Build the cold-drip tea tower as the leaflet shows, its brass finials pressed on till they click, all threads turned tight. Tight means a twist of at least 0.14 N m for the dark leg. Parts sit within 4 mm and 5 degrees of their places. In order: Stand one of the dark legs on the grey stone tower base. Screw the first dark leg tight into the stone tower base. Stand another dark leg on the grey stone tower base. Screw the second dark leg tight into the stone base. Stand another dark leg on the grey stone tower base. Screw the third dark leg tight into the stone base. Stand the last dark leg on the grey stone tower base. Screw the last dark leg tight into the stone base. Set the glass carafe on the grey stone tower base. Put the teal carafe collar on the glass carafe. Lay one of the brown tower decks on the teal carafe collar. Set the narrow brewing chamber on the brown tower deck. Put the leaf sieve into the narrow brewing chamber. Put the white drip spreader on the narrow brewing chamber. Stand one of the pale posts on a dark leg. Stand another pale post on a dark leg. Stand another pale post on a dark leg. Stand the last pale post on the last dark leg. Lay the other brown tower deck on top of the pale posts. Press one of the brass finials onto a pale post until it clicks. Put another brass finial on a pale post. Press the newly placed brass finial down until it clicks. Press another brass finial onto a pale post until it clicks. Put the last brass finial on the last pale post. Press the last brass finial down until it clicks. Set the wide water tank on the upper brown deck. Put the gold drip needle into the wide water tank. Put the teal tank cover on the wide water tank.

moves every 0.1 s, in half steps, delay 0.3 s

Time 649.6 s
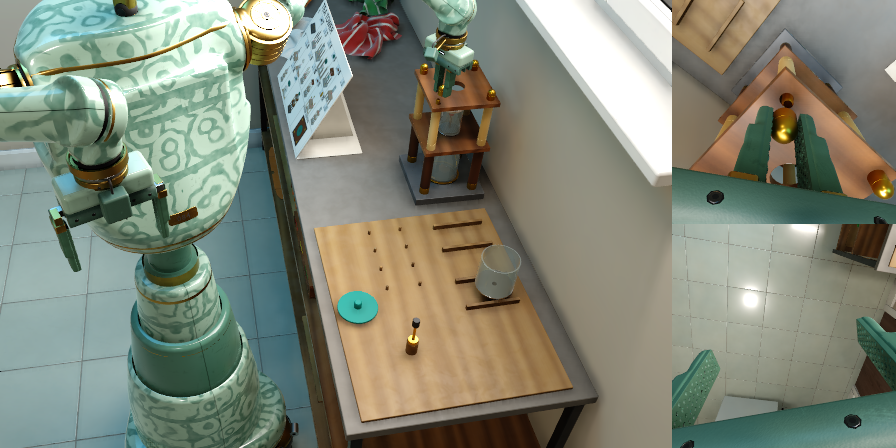C545 R434677417500600499584501554110e363634427 L568744612499600500435500576019e505655624

L493506495
L493506497
L493506497
L496508499e497510505
L498510498
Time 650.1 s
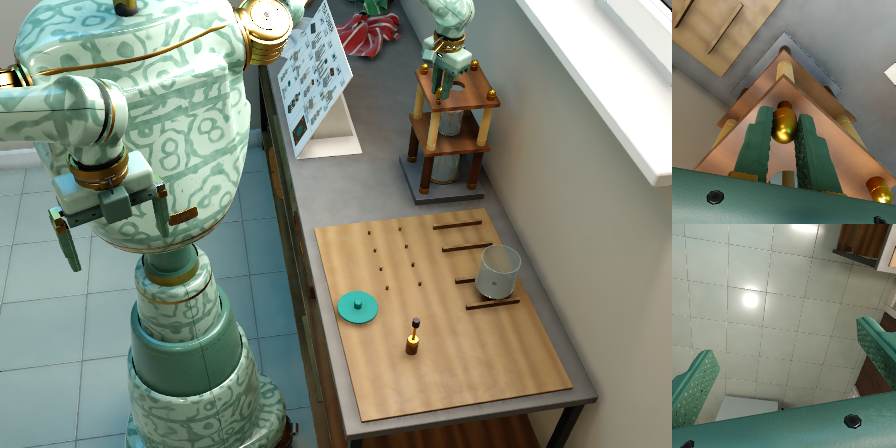C545 R434677417500600499584501554110e363634427 L567746611499600500436500576019e505655624

L500510500
L500510500
L500510500
L500510500
L500510500
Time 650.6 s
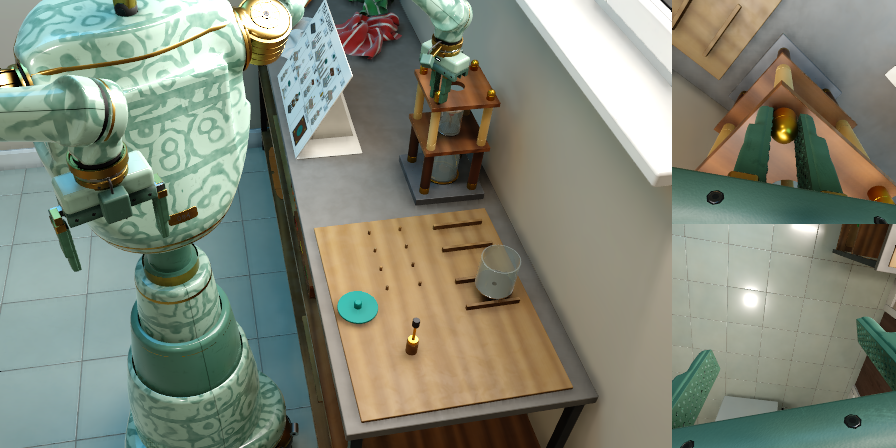C545 R434677417500600499584501554110e363634427 L566748611499600500436500576019e505657624

L500510500
L498512500
L500514500
L502500502500500500500
hold
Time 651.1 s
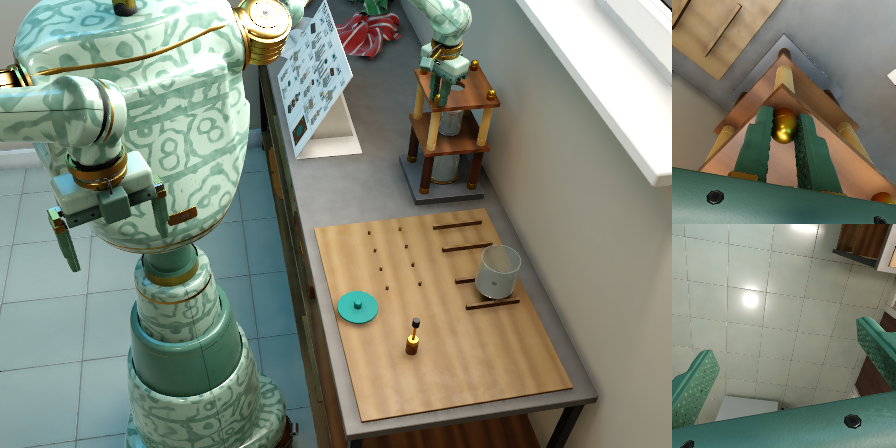C545 R433677417500600499584501554110e363634427 L566750611500600500435500576019e506658624

L500500502
hold
hold
hold
L500500500500500500510
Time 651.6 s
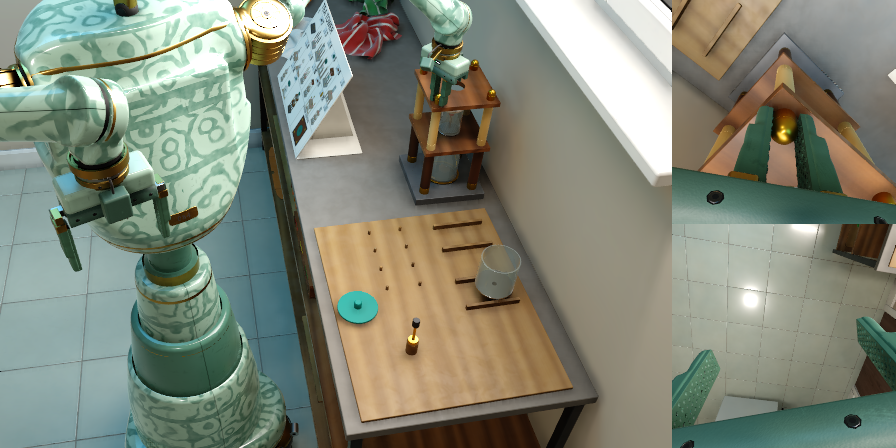C545 R434677417500600499584501554110e363634427 L566750611500600500435500576019e506658624

L500500498500500500509
hold
hold
L500498500
L500488502
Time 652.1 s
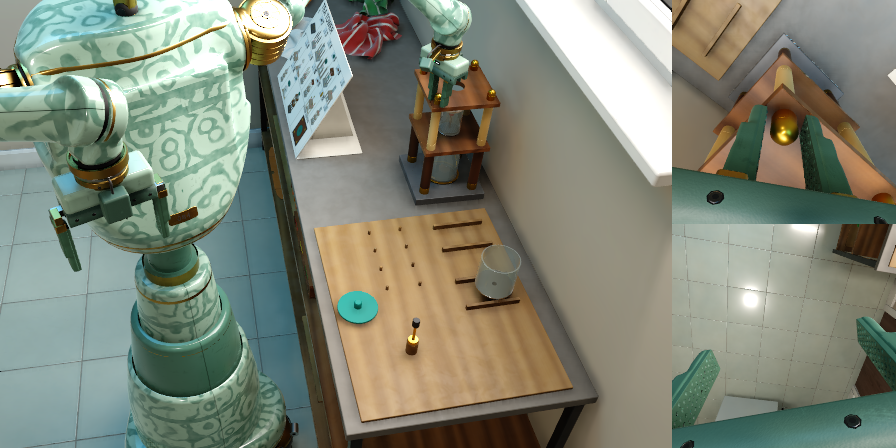C545 R434677417500600499584501554110e363634427 L566750611500600500435500576028e506658624

L500476502
L498468500
L498468500
L500478500
L500492500498500500500
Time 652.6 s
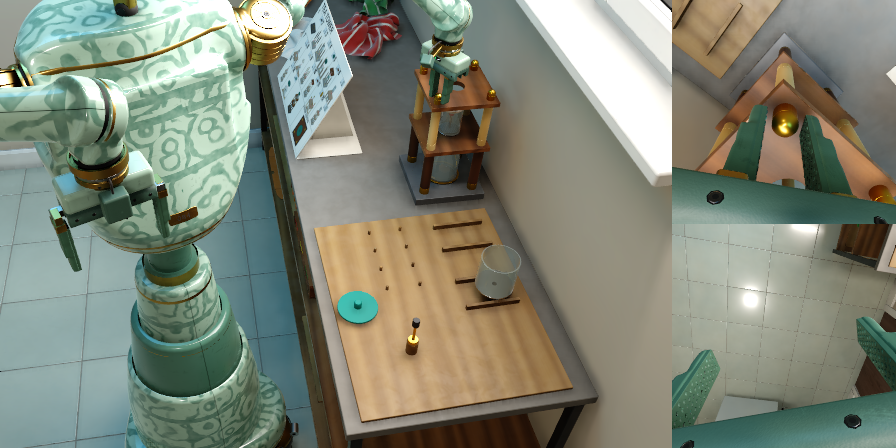C545 R434677417500600499584501554110e363634427 L566747611500600500436500576028e505656624

hold
L500500500500500500472
hold
hold
hold
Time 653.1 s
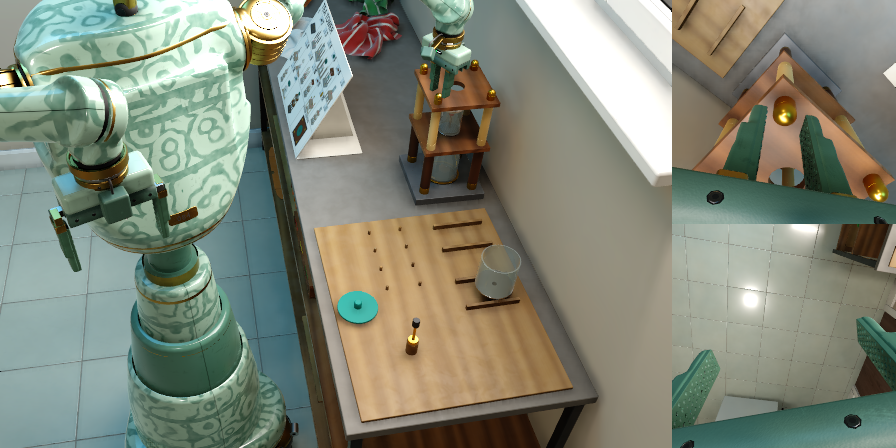C545 R434677417500600499584501554110e363634427 L566743611500600500435500576008e504654624

hold
L500502500
L500506500
L500510500
L498514500
L498516500
L500520500
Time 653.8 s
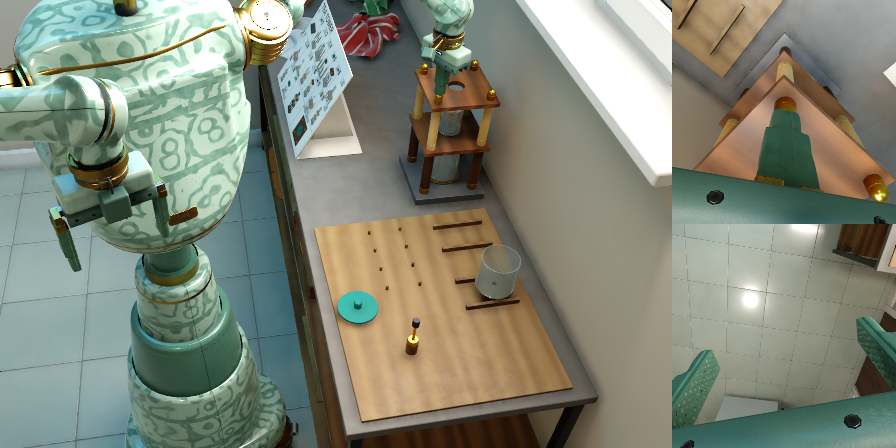C545 R434677417500600499584501554110e363634427 L566744611500600500435500576000e504655624

hold
hold
L500510502
L500498502
L500488502
L498478500
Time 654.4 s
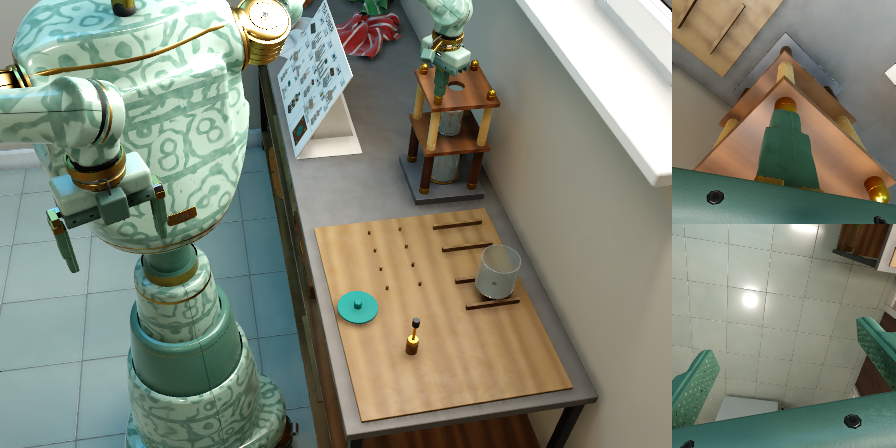C545 R433677417500600499584501554110e363634427 L566744611501600500435500576000e504655624

L496480499
hold
hold
hold
hold
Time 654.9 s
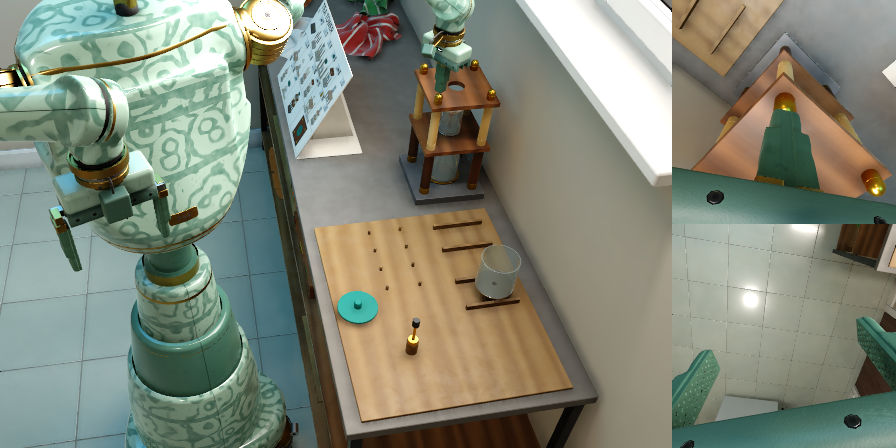C545 R434677417500600499584501554110e363634427 L566741611500600500436500576000e503653624

hold
L500494500
L500488500
L500486502e493500504
L500486500
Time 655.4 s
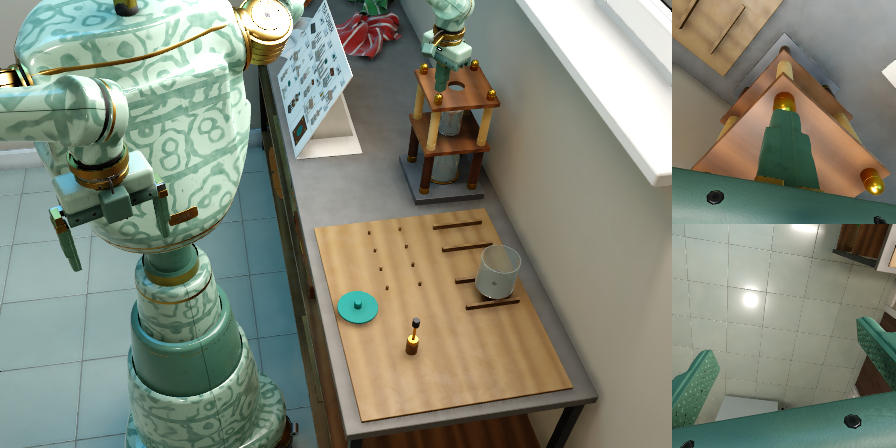C545 R434677417500600499584501554110e363634427 L566741611500600500436500576000e503653624

hold
hold
hold
L500498500
R500502500
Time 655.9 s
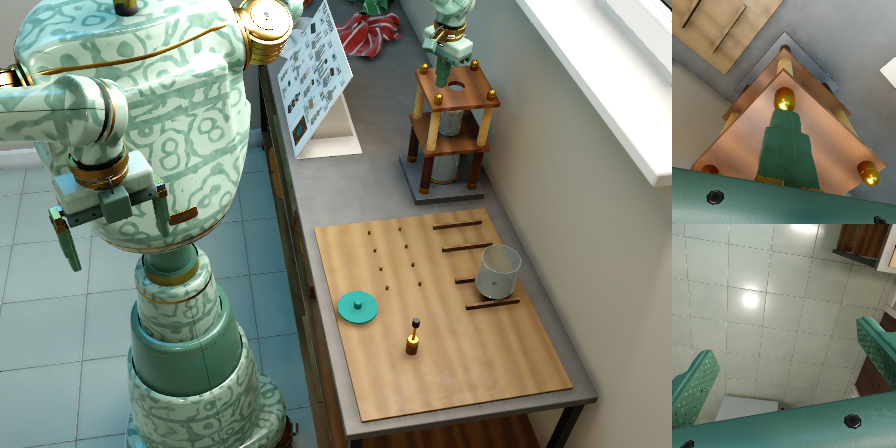C545 R434677417500600499584501554110e363634427 L566738611500600500436500576000e502653625

R500508500e500508500 Le496504501
R500516500e500516500 Le494510499
R498522500e500524498 Le491514498
R500526500e500528498 Le491514498
R500532500e500532498 L498498500e491516496
R500536500e499538496 Le489520496
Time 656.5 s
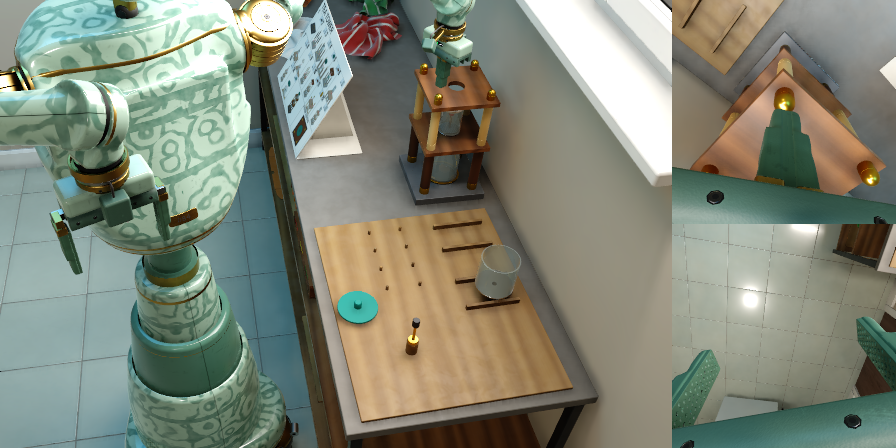C545 R434679417500600499584501554110e363637426 L566738611500600500436500576000e501654624

R498540498e499542496 Le488522494
R500542498e499544496 Le490524492
R500544500e501544496 L500498500e490524492
R500542500e501544494 Le490524492
R498542500e501544494 Le492524492
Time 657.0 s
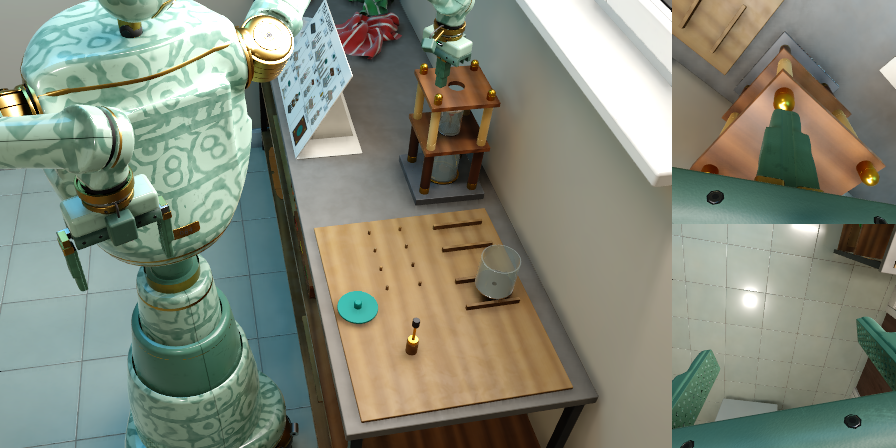C545 R434689417500600499584501554110e363646425 L566738611500600500436500576000e499660623

R498540500e501544494 Le491524490
R500538502e501540496 Le493522489
R500534502e501536496 L500500500e493520489
R500530500e501532496 Le496518491
R498524500e499526496 L498502502e496514493
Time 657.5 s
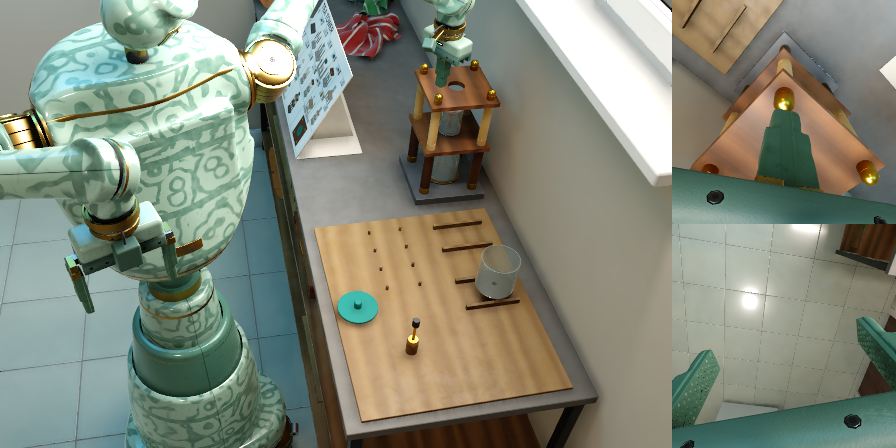C545 R434700417500600499584501554110e362658424 L566738611500600500436500576000e497666621

R498518500e499520496 L498502500e497510495
R498512502e500514498 Le499508496
hold
hold
hold
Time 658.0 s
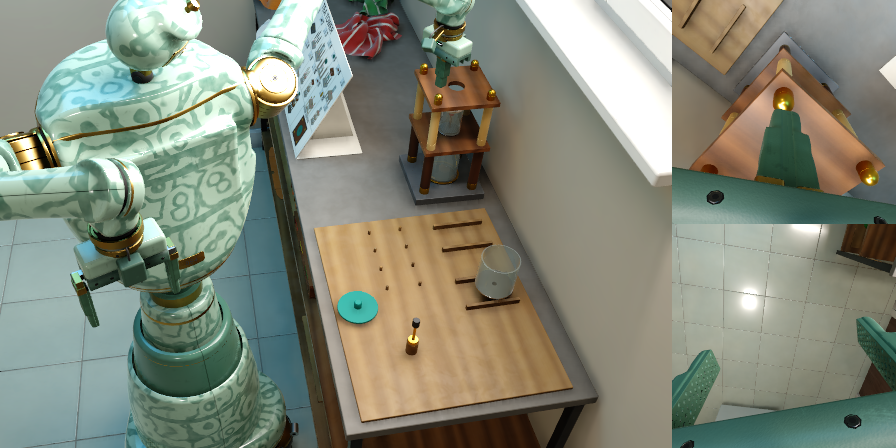C545 R434707417500600499584501554110e362664423 L566738611500600500436500577000e496669619

hold
hold
L503500493500504500500
L507502484500510500500
L511504467500518500500
L516508453500526500510
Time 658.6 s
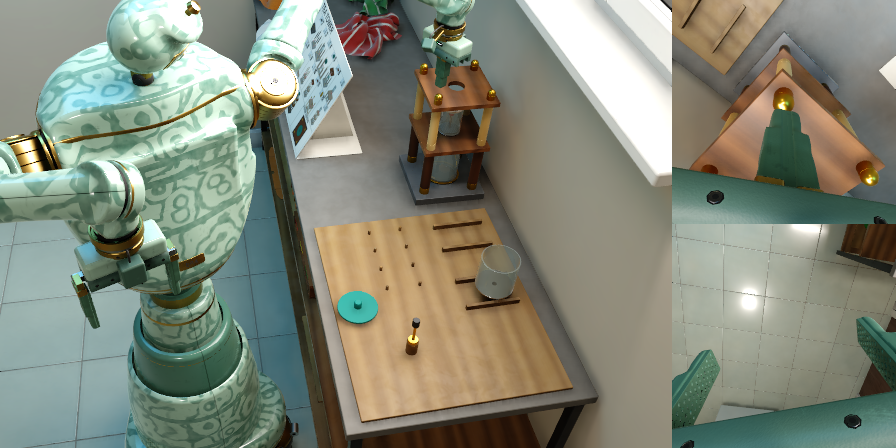C545 R434707417500600499584501554110e362664423 L566738611500600500436500577000e496669619

L520518442500534500509
L523526437500538500520
L524534433500538498500
L524542433500538498531
L522544435500538500500e546540494
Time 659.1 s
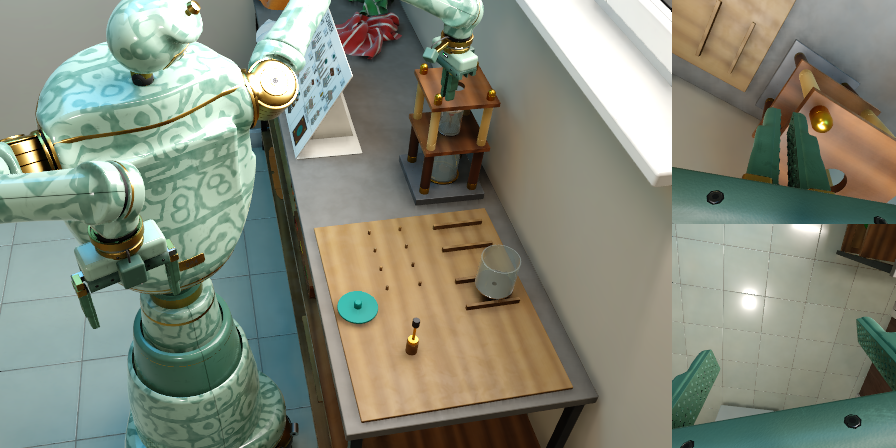C545 R434707417500600499584501554110e362664423 L571742599500600500457500590012e502672617

L522544435500538500518
L522546435500538498500
L522546435500538498518
L522544435500538500500
L524544433500538500518
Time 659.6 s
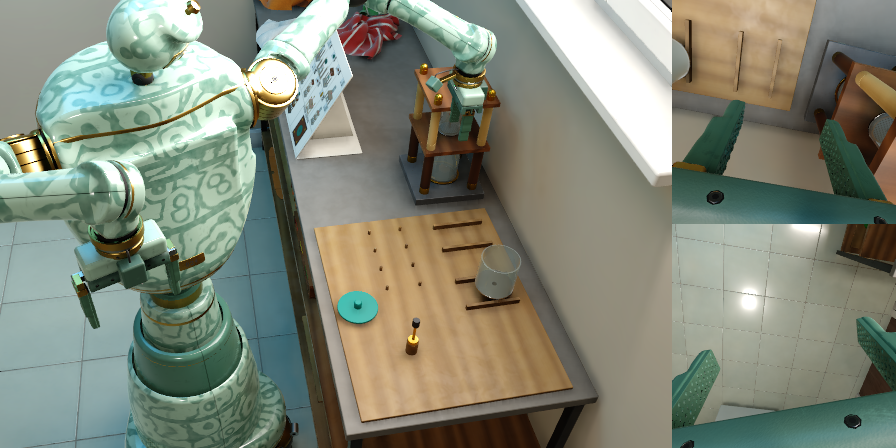C545 R434707417500600499584501554110e362664423 L577753581500600500490500600061e514681614

L524546433500538500500
L522546435500538498513
L522544435500538498500
L522544435500538498500
L522544435500536498500
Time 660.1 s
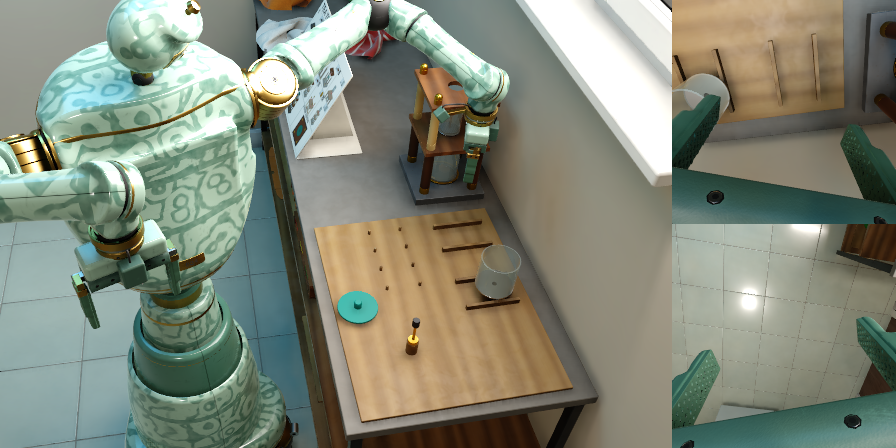C545 R434707417500600499584501554110e362664423 L583766564499600500525500597110e527691606

L522546435500538498500
L524546435500538498500
L524544435500538498500
L524544435500538500500
L528546436500538500500
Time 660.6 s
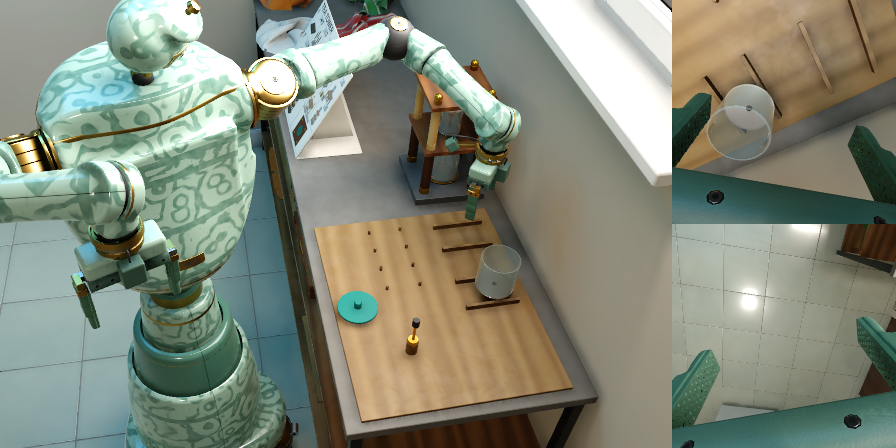C545 R434707417500600499584501554110e362664423 L589778547500600500556500583110e537703595

L539548446500534498500
L547548456500528498500
L541536474500518498500
L530524487500510498500
L516510496
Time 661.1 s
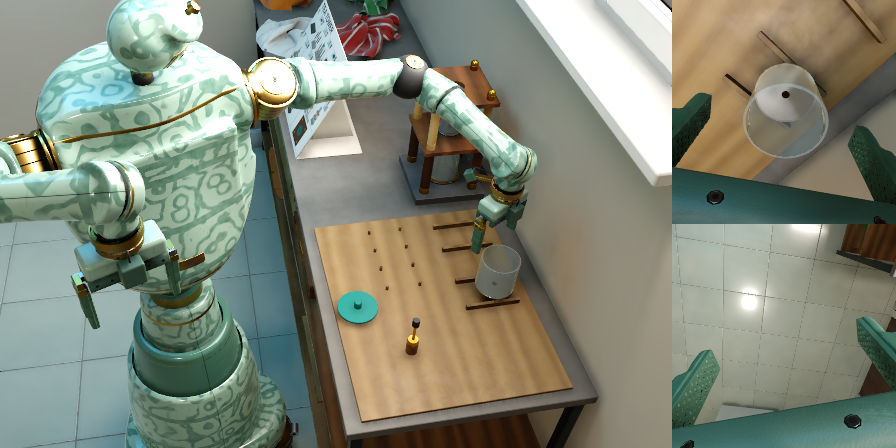C545 R434707417500600499584501554110e362664423 L597790532499600500579501561110e544717578

hold
L500498502500500498500
hold
hold
L500508500
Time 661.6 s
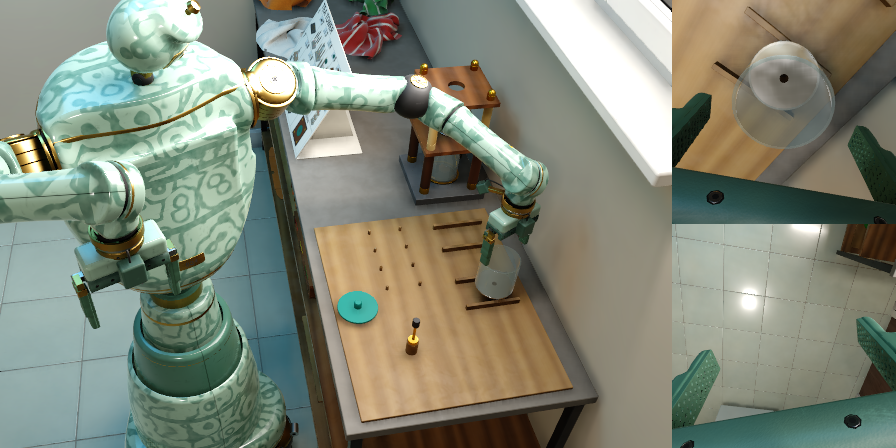C545 R434707417500600499584501554110e362664423 L601793530500600499582501557110e545720573

L498518498
L498536498
L498548500
L500546500
L500538500e501512485
